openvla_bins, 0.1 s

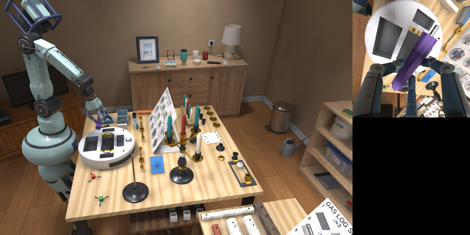R -460 14 1551, 18 82 54, 98 -22 1, 41, tips 0 -25 147, 25 17 147, -25 17 147. Base. Camera 1080, 2 -85 -53

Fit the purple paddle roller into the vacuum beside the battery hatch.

131 134 131 128 126 129 48 128 128 128 128 128 128 128 128 128 128 128 128
